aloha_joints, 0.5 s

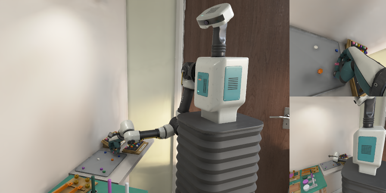R joints 3 9 88 -28 -76 72, 415 -390 841, 2 -4 -100, 37 -93 5, 3, tips 17 33 107, 18 58 108, 6 44 69, -10 41 62, -21 39 56. Torso joints 453. Base. Camera 693 866 1445, -35 -92 -19, -93 36 0
[0.046, 0.157, 1.538, -0.497, -1.334, 1.259, 0.03, 0.017, 0.033, 0.107, 0.018, 0.058, 0.108, 0.006, 0.044, 0.069, -0.010, 0.041, 0.062, -0.021, 0.039, 0.056, 0.453, 0.000, 0.000, 0.000]

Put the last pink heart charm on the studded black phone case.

[-0.124, 0.269, 1.769, -0.397, -1.453, 1.324, 0.00, 0.018, 0.035, 0.105, 0.018, 0.056, 0.107, 0.006, 0.044, 0.069, -0.010, 0.041, 0.061, -0.021, 0.039, 0.056, 0.453, 0.000, 0.000, 0.000]
